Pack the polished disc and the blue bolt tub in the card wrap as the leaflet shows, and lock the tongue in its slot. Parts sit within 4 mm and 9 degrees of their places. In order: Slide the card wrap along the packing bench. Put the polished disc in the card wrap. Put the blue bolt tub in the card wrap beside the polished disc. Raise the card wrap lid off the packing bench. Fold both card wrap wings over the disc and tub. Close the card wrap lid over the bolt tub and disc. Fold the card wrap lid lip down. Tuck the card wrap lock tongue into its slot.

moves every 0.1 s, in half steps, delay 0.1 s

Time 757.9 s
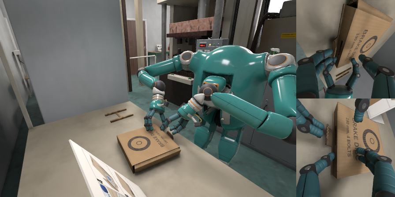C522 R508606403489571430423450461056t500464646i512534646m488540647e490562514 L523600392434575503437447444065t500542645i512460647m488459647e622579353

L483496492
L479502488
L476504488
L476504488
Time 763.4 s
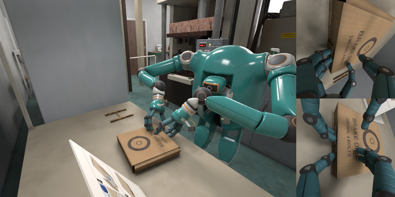C522 R508606403489571430423450461055t500465646i512534646m488540646e490562514 L516603388435576505435448445066t500542645i512458647m488459647e619578354

L561496448493532499500i500499500
L554498427491536497500i500497500
L541502414493536496500
L518502418494532497500
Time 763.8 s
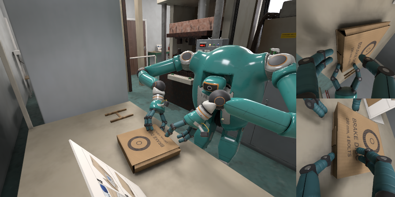C522 R508606403489571430423450461055t500464646i512534646m488540646e490562514 L529602379437576515425446463064t500542645i512461647m488459647e634573346

Rt500510498 L493502432494526500500
L478506442494520500500i500499500
L473506447496518499500
L458508449496522499500
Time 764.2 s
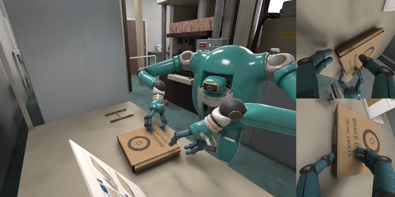C522 R508606403489571430423450461056t500464645i512534646m488540646e490562514 L530602363442578524419445481065t500542645i512460646m488459647e637568343

L433512455494530500500
Rt500510499 L422512472494530500500
L426508496494522500500
L446508510494512500500
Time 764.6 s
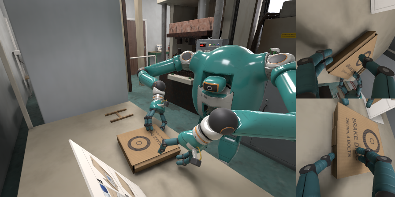C522 R508606403489571430423450461056t500464645i512534646m488539646e490562514 L516604355448578534417445501065t500542645i512459646m488459647e617564348

L469506515
L485504516
L489502517
L489502514
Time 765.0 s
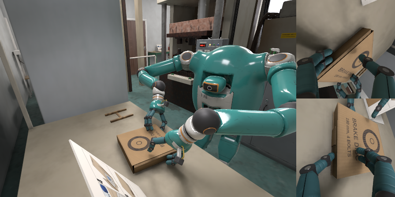C522 R508606403489571430423450461056t500464646i512534646m488540646e490562514 L510604358449579534417445505065t500542645i512459646m488459647e613564350

hold
L493504510
L495504509
hold
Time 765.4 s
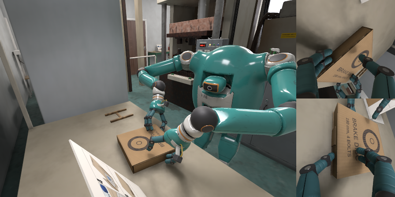C522 R508606403489571431423450461056t500464646i512534646m488540646e490562514 L510604359450580533417445506066t500542645i512459646m488457646e612563350

L493504510
L492504514m500503500
L490504516
Lm500504500
L499504504m500505501
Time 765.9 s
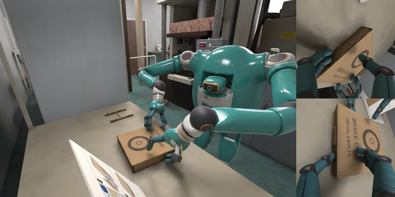C522 R508606403489571431423450461056t500464646i512534646m488539646e490562514 L509604359450580533417445506066t500542645i512459646m488456646e612563350

L511502483m500506501
L516502474
L509502479m500501500
Lm500498500
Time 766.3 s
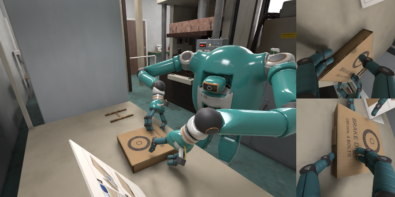C522 R508606403489571430423450461056t500464646i512534646m488539646e490562514 L512604356449579534417444505064t500542645i512459646m488462647e614563349

hold
hold
R506526508t500503499i500507500m500462489 L510480496499504499500
R512514511t500502499 L522458491496506496500m500499500
R516488512t500500499 L531450491494506494500
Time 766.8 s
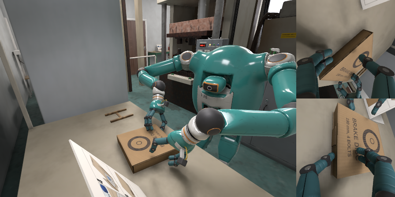C522 R508606404489571431423450461056t500465646i512536646m488539646e490562514 L513602355450579534417445506065t500542645i512459646m488460647e615563348

R519462515t500499500m500468491 L538454498497508494500
R513434524t500494501m500484495 L541458501497508494500
R506412534t500493501m500517506 L542460502496506496500
R504418548m500527508 L545466505496506496500
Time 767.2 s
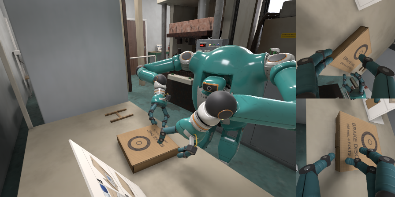C522 R511597407491574433421454460043t500463645i512541646m488505637e489556515 L521591354454582534416448513065t500542645i512459646m488459647e620557344

R503436555m500531507 L545472505497508494500
R502464538m500521503 L528484502
R502492513
hold
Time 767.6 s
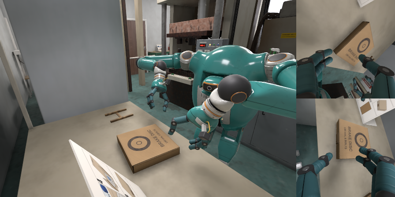C522 R513582417491574433421454460063t500458646i512541646m488536646e489543525 L529584355458584533415450518065t500542645i512459646m488459647e626553341

hold
L500502500499500499500
hold
R501504501 L500504500500500500500
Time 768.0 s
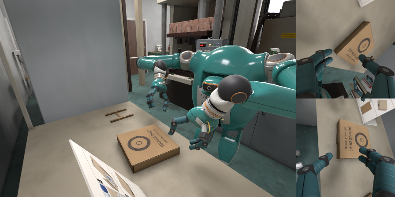C522 R512582417491574433421455460065t500458646i512541646m488540646e489543525 L529584355458585533415451518065t500542645i512459646m488459647e626553341

R501504501
hold
hold
hold
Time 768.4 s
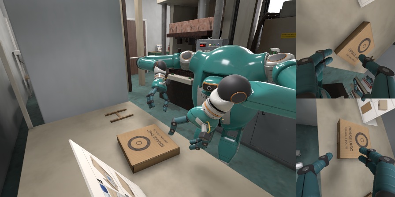C522 R513582417491574433421455460066t500458646i512541646m488540646e489543525 L529585355458585533415451518065t500542645i512459646m488459647e626553341

hold
hold
hold
hold
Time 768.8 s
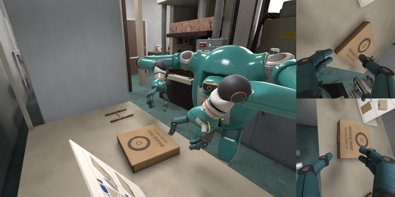C522 R513582417491574433421455460066t500458646i512541646m488540646e489543525 L529585355458585533415451518065t500542645i512459646m488459647e626553341

hold
hold
hold
hold
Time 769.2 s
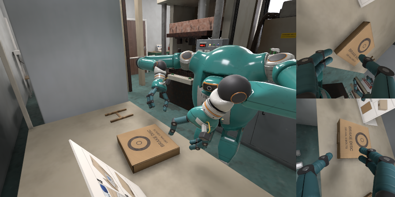C522 R513582417491574433421455460066t500458646i512541646m488540646e489543525 L529585355458585533415451518065t500542645i512459646m488459647e626553341

done
